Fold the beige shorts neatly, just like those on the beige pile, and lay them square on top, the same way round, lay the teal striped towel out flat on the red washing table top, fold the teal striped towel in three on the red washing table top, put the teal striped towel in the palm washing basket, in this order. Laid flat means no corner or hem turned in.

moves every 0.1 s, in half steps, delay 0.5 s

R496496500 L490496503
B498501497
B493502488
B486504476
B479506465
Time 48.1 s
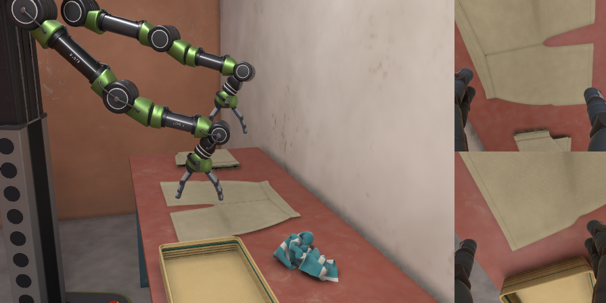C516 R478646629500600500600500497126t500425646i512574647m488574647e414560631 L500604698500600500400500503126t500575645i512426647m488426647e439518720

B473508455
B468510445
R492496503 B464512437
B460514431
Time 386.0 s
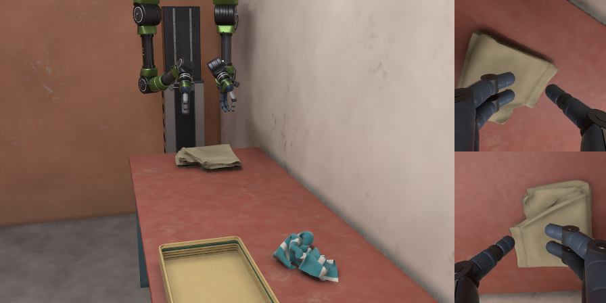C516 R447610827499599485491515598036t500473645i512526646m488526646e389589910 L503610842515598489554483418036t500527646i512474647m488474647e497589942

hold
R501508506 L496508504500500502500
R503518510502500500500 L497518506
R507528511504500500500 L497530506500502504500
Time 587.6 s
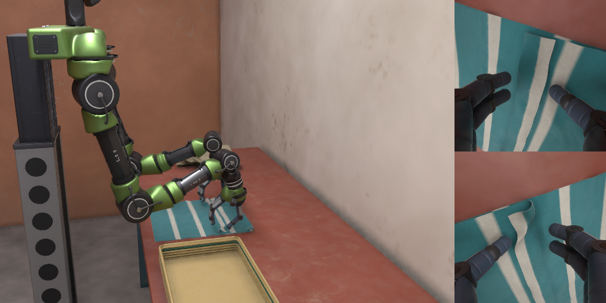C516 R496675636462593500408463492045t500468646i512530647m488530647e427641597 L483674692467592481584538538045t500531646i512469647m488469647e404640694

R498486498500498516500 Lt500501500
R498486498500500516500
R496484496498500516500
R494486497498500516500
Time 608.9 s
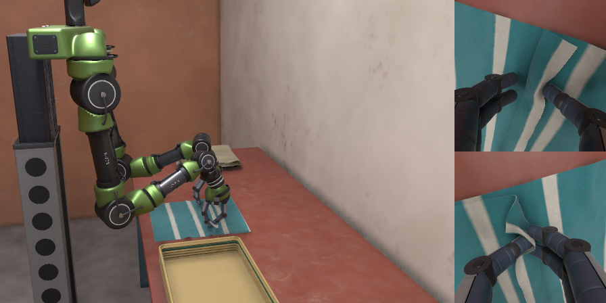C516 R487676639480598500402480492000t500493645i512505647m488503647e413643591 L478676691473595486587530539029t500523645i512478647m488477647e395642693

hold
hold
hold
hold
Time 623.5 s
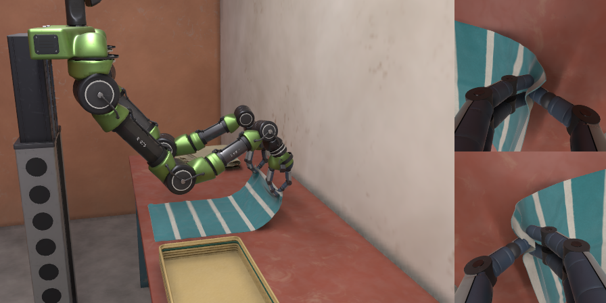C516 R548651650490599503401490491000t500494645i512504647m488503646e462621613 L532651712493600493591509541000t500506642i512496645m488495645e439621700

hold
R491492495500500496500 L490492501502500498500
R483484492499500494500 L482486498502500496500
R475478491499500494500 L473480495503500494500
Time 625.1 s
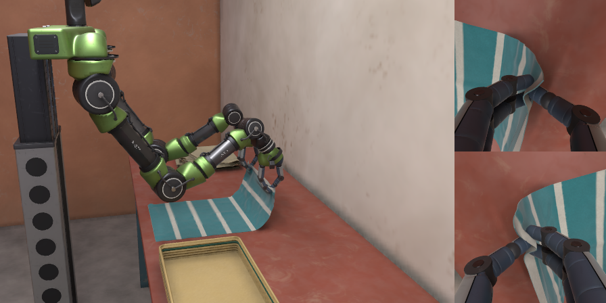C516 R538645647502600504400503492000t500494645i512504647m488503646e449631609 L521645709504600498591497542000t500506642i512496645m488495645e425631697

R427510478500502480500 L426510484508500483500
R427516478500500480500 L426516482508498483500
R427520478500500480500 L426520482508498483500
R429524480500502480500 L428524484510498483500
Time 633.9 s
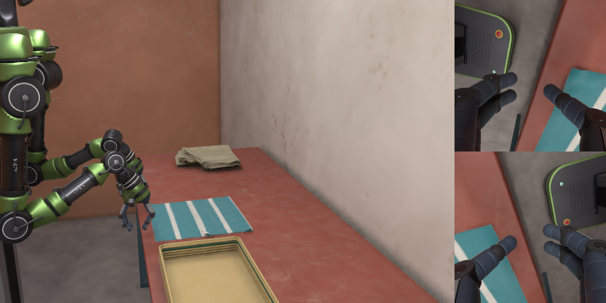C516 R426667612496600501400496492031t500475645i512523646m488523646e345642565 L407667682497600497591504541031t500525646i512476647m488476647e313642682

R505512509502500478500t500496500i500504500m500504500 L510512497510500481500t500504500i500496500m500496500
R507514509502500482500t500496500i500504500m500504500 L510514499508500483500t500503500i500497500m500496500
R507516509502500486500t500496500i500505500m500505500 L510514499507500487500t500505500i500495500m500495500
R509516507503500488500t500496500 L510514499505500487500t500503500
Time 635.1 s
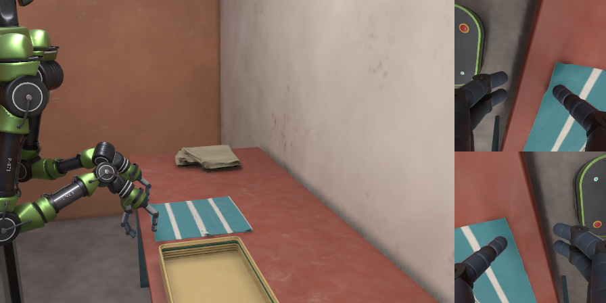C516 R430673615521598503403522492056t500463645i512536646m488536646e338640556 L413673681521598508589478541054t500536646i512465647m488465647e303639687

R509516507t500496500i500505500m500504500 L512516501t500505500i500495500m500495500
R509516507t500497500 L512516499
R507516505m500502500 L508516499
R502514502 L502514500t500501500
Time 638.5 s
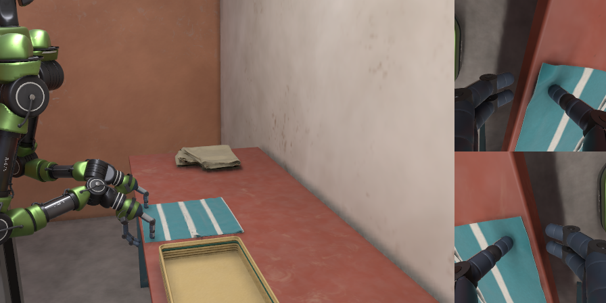C516 R429681617540591505409541493036t500472645i512525646m488525646e335637547 L413681680538591515583459538038t500529645i512474647m488474647e296636693

R492504497502502482500t500504501i500498500 L492502499508500483500
R492504497502502480500t500505499i500496499m500496499 L492502497510500481500t500498501i500502501m500502501
R491504495502500478500t500513495i500491497m500491497 L492502497510500479500t500498500i500499500m500499500
R490504497501500476500t500503499i500499500m500499500 L492502497509500477500t500494498i500504499m500504499
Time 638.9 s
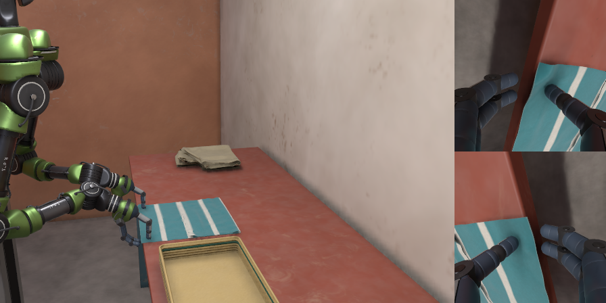C516 R428681616547588505412547493026t500477644i512520646m488520646e335636544 L411681680544588518580453538031t500525645i512477646m488477646e294635696

R490504497503500472500t500507498i500496499m500496499 L492504499511500475500t500497500i500503500m500503500
R490504497503500472500t500496502i500501502m500501502 L490502499513500474500t500496499i500504499m500504499
R494502499502500480500t500505498i500496499m500496499 L494502499510500481500t500488496i500509497m500509497
R498500498501500490500t500513495i500490497m500490497 Lt500479491i500516494m500516494
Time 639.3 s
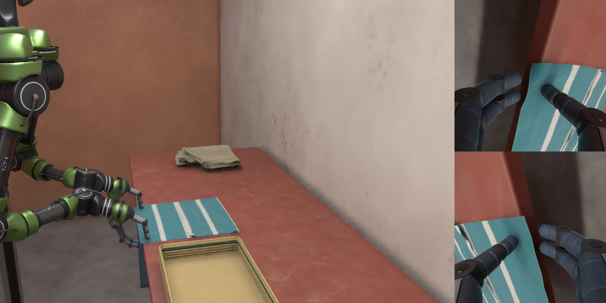C516 R427681616557582506418558494023t500478646i512518646m488518646e337634539 L410682680553582523574442535022t500521645i512482646m488482646e293633701

Rt500521490i500484493m500484493 Lt500482492i500514495m500514495
R500500500t500517493i500488495m500488495 Lt500488495i500508497m500508497
Rt500510497i500494498m500494498 L498504500t500495499i500501501m500503500
Rt500505499i500497499m500499500 Lt500498501i500499502m500500501
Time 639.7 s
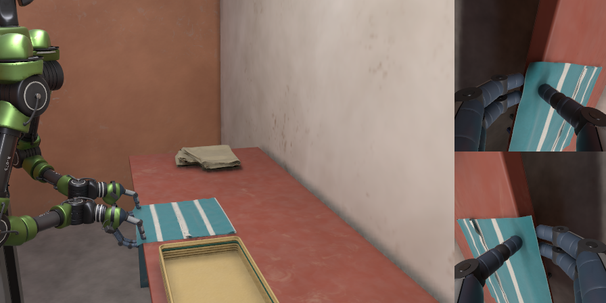C516 R425682615571570507430571495016t500481645i512515646m488514646e341633534 L409682680566570529563428530012t500516644i512486645m488486645e294632708

Rt500503500i500499500m500501501 Lt500501501i500497502m500499501
Rt500501501i500500501m500502502 Lt500501501m500498501
Rt500499502i500502501m500503502 Lt500502501i500497501m500498501
Rt500498502i500502501m500504502 Lt500502502i500497501
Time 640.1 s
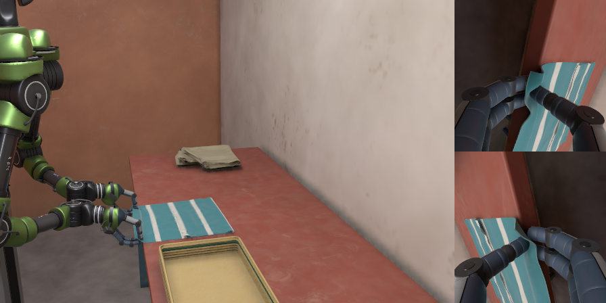C516 R426681615572569507431573496000t500491641i512506643m488504642e341633534 L409681680567568529562427530000t500508641i512495643m488494643e295632708

Rt500497502i500502501 Lt500503502m500498501
Li500498501m500498501
Rt500497501i500502501m500502501 Lt500502501i500498501
Rt500498501
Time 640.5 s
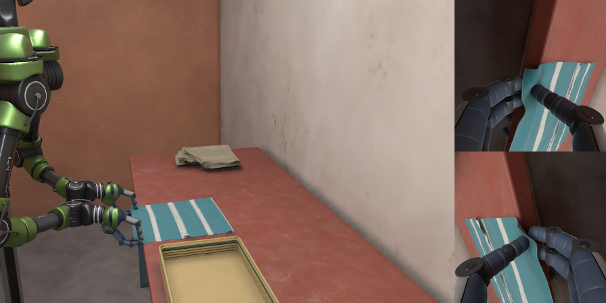C516 R425681615572569507431573496000t500491642i512507644m488506644e342633534 L408681680567568529562427529000t500509642i512493644m488492645e295632709

Rt500498501i500502501m500502501 Lm500499501
Lt500501501
hold
hold
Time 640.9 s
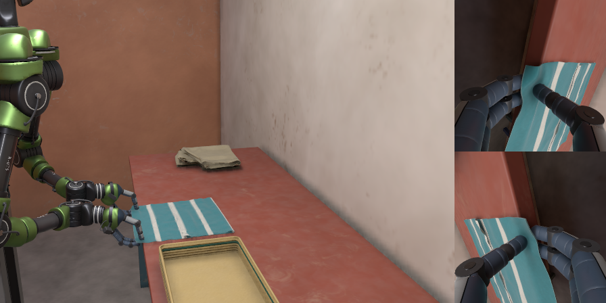C516 R425681615572569507431573496005t500487644i512509645m488509645e342633534 L408681680567568529562427529005t500512644i512490645m488490646e295632709

hold
hold
hold
hold
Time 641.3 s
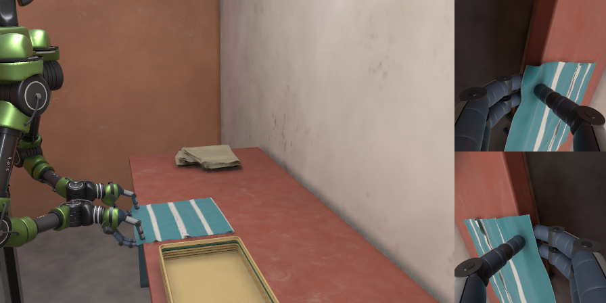C516 R425682615572569507431572495009t500484645i512511646m488510646e342633534 L408681680567568529562427530008t500514645i512489646m488489647e295632709

hold
Rt500499500
hold
Ri500501500
R500500500m500501500 L500502500498500502500i500499501
R500498498t500502500 L500500500t500499500
R498496498500500498500t500502499i500498499m500498499 L498498500500500500500t500497499i500501500m500503499
R496496498500500496500t500510496i500492497m500492497 L498498500502500496500t500493497i500505498m500506498
R496496498501500494500t500517492i500486494m500486494 L496496500503500494500t500487495i500510496m500511496
R496496498501500492500t500519490i500484493m500485493 L496496500503500494500t500484492i500513494m500513494
R498496498500500496500t500514493m500488495 L496496500502500498500t500483491i500513494m500514493
R500496498500500502500 L498496500498500502500t500484491i500513494m500514493
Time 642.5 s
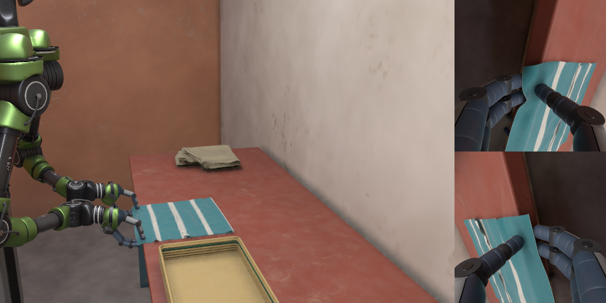C516 R425681615572569507431572495010t500485645i512512646m488511646e342633534 L408681680566569529562428530008t500514645i512488647m488489647e295632709

R500496500499500508500 L500496500497500508500
R500496500499500512500t500513494i500489495 L500496500495500511500
Rm500489495
hold
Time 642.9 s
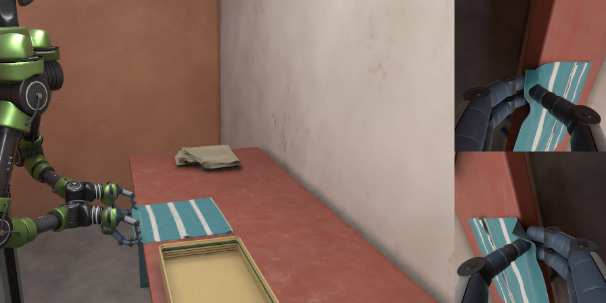C516 R425681615575566507434575496000t500493641i512504643m488504643e343633533 L408681680569566530560425529000t500506642i512494644m488494645e295632710

hold
Rt500514493i500488495
hold
hold
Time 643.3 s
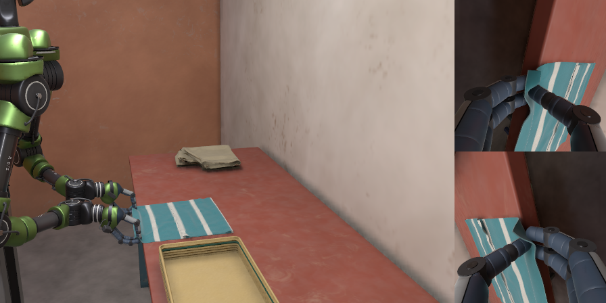C516 R425680615571570507430571495000t500493641i512504644m488504644e341633533 L408680680565570528563429530000t500506642i512495644m488494645e294631709

Rm500488494
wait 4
L500500500
hold
hold
R502492500 L502494500
R502484500 L504484502500500502500
R504474500500500502500 L504474502
R506468499 L506468501498500502500
R506466501500500502500 L506468503
R506466501500500502500 L506466503
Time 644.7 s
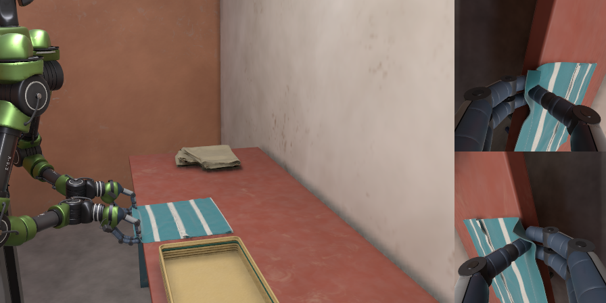C516 R425680615571570507430571495000t500493642i512504644m488504644e341633533 L408680680565570528563429530000t500506642i512495644m488494645e294631709

R506470501 L504470502498500502500
R506476499498500502500 L504476502
R502486500 L502486502
R500492500
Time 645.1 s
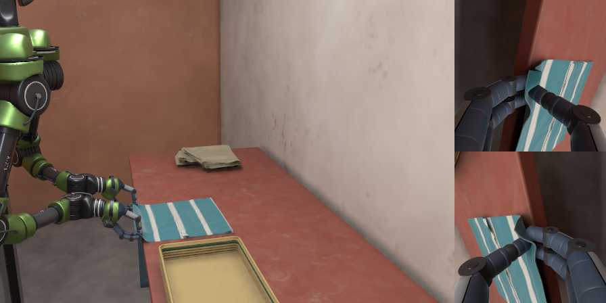C516 R426675615570571507429570495000t500493642i512504644m488504644e340632533 L409675680564571528564430531000t500506642i512495644m488494645e293631708

L500498500
hold
R500500500
hold
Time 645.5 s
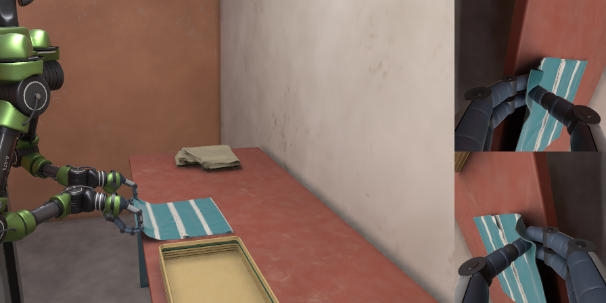C516 R427670615569572507428569495000t500493642i512504644m488504644e339632533 L410670680563572527565431531000t500506642i512496644m488494645e292631707

hold
hold
R502500500
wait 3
R506492499500500504500 L504490502498500504500
R512482503499500510500 L510480503497500508500
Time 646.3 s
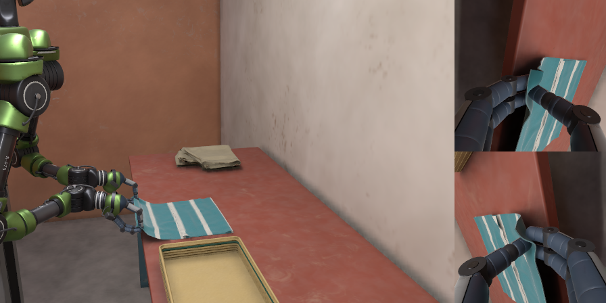C516 R427670615569572507428569495000t500493642i512504644m488504644e339632534 L410670680564572527565431531000t500506642i512496644m488494645e292631707

R519472504500500514500 L517472504493500513500
R523468505500500516500 L521468506494500515500
R527464507500500518500 L525464507492500517500
R531462509498500520500 L529462509492500519500
R537458510498500522500 L533458510490500521500
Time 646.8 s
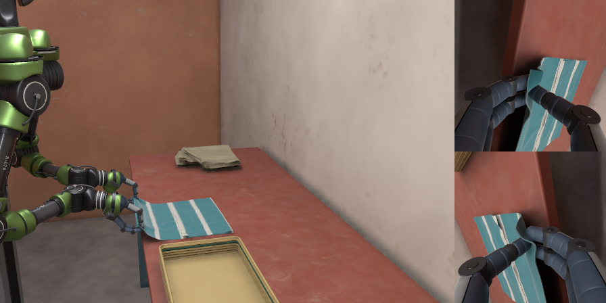C516 R428669615568573507427568495000t500493642i512504644m488504644e338633535 L410669681563573527566432532000t500506642i512496644m488494645e292632705

R541458509499500524500 L537458510490500521500
R546456511499500524500 L542456511489500523500
R550456512497500525500 L548456513489500523500
R554458514497498525500 L554458514489502523500
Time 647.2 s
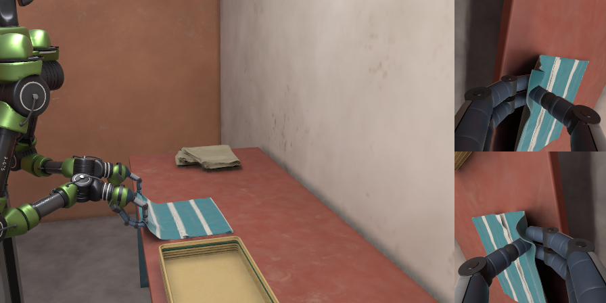C516 R431665616561579506421561495000t500493642i512504644m488504644e336635540 L413665681556579524571439534000t500506642i512496644m488494645e292633700

R558462516497498527500 L556462516491502525500
R564468515497500528500 L560468517489502525500
R568472516497500528500 L565472519487500528500
R570476518497500530500 L569476520487500530500
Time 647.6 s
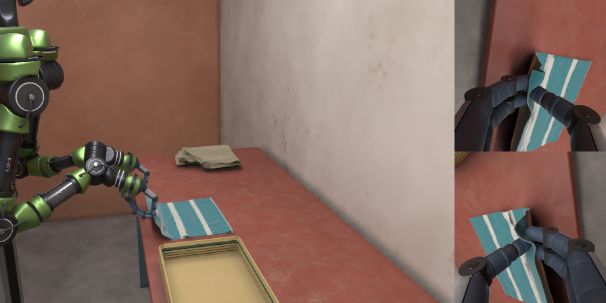C516 R439657619547588505412547494000t500493642i512504644m488504644e341641557 L421657683543588518580453538000t500506642i512496644m488494645e305640688

R572482518497500530500 L571482520487500530500
R575490520497500530500 L573490520487502530500
R574498518497498530500 L573498522487502528500
R574506518498498532500 L573506522487500528500
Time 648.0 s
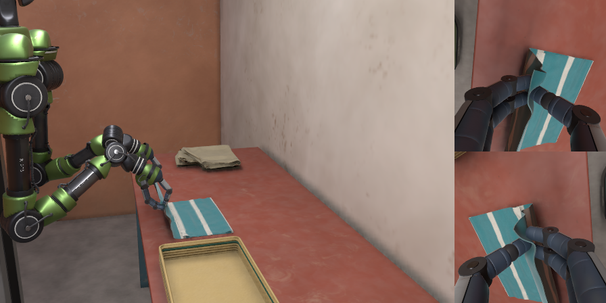C516 R450651621531595504405531493000t500493642i512503644m488504644e358644574 L431651686529595511586469540000t500506642i512496644m488494645e327644681

R572512518498500532500 L571514520487500528500
R568518516499500530500 L567522519489500525500
R564524517499500526500 L562528517489500523500
R560532513499500524500 L556534516489500523500
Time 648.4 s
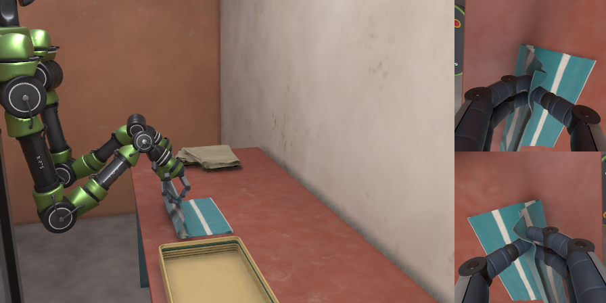C516 R463648625512599502401512492000t500493642i512503644m488504644e378641586 L444648690511599503590489541000t500506642i512496644m488494645e352641681

R556540514498500522500 L552538514490500521500
R552546512498500522500 L548544515492500519500
R548548513498500520500 L546546513492500517500
R542546511498500518500 L540546512492500517500
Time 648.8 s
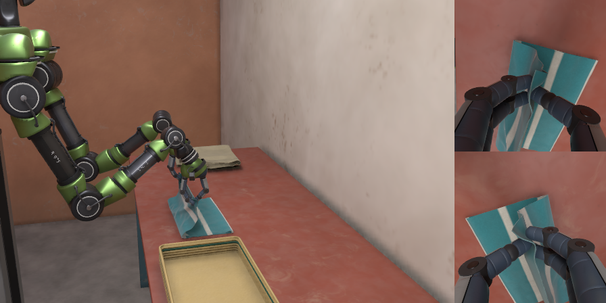C516 R474651628494600501401494492000t500493642i512503644m488503644e392636592 L455651693495600496591506541000t500506642i512496644m488494645e367637683

R535546508500500516500 L535544510492500515500
R531544507500500516500 L531544511493500513500
R529542507500500514500 L527542509493500513500
R525538507500500514500 L523538507495500513500
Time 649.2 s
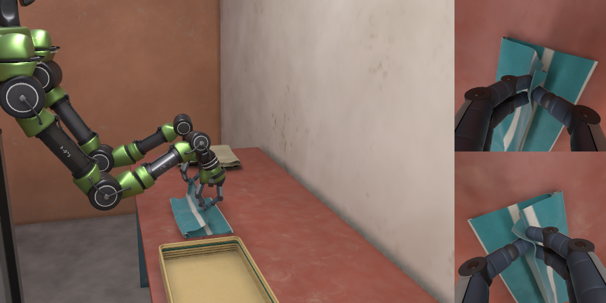C516 R485658631478598500403478492000t500493642i512503644m488503644e405628596 L465658695481598489589522540000t500506642i512496644m488494645e380630686

R523536507499500512500 L521534508495500511500
R521530506499500510500 L519530506495500509500
R517524504499500508500 L517524504497500506500
R508514501 L510514503498500504500
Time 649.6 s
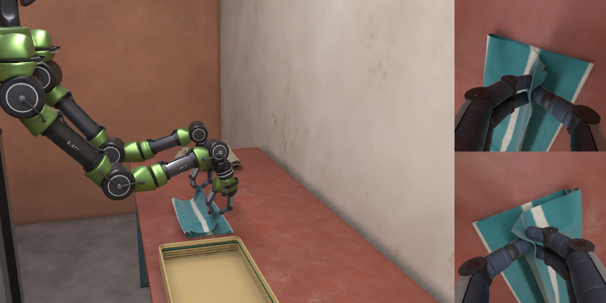C516 R492667633465594498407465492000t500493642i512503644m488503644e417619599 L473667698469594484585535538000t500506642i512496644m488494645e391622689

R502506500500500502500
hold
hold
hold
